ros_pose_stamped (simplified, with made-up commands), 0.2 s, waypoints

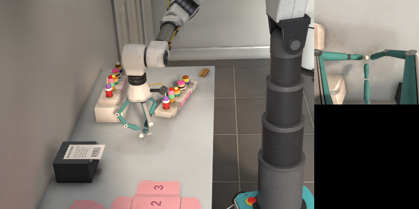R 476 -53 9, 0 0 -100, 71 71 0, 24, tips 0 -19 167, 16 9 167, -16 9 167. Base. Camera 589 1445 964, -10 -87 -49, -99 15 -8
pose: {position: {x: 0.4758, y: -0.0531, z: 0.0087}, orientation: {x: -0.383, y: -0.924, z: 0.000, w: 0.001}}
gripper: {position: 0.0242}
thumb: {thumb_x: 0.0000, thumb_y: -0.0186, thumb_z: 0.1675}
index: {index_x: 0.0159, index_y: 0.0092, index_z: 0.1673}
middle: {middle_x: -0.0161, middle_y: 0.0091, middle_z: 0.1672}
base: {forward: 0.0000, left: 0.0000, turn_left: 0.000}

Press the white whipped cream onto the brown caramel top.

pose: {position: {x: 0.4757, y: -0.0528, z: 0.0078}, orientation: {x: -0.383, y: -0.924, z: -0.001, w: 0.000}}
gripper: {position: 0.0244}
thumb: {thumb_x: 0.0000, thumb_y: -0.0182, thumb_z: 0.1675}
index: {index_x: 0.0162, index_y: 0.0088, index_z: 0.1675}
middle: {middle_x: -0.0163, middle_y: 0.0093, middle_z: 0.1673}
base: {forward: -0.0001, left: 0.0000, turn_left: 0.000}
